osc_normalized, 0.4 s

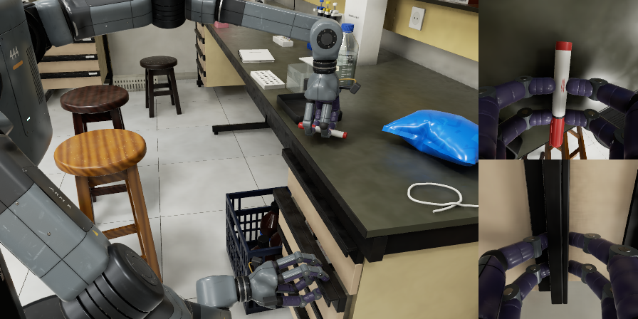R 716 -115 112, 100 0 0, 0 0 100, 15, tips 22 -15 174, 22 19 175, -22 19 174, -22 -12 174. L 798 149 375, 5 -4 -100, -60 -80 0, 10, tips 22 17 154, 22 -12 154, -22 -15 154, -22 15 154. Camera 377 -772 830, 18 86 -48, 98 -20 1

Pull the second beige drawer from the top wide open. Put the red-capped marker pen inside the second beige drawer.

[-0.496, 0.002, 0.001, 0.000, 0.000, 0.000, 0.99, 0.000, 0.000, 0.000, 0.000, 0.000, 0.000, 0.000, 0.000, 0.000, 0.000, 0.000, 0.000, -0.285, -0.007, 0.423, 0.000, 0.000, 0.000, 1.00, 0.000, 0.000, 0.000, 0.000, 0.000, 0.000, 0.000, 0.000, 0.000, 0.000, 0.000, 0.000]
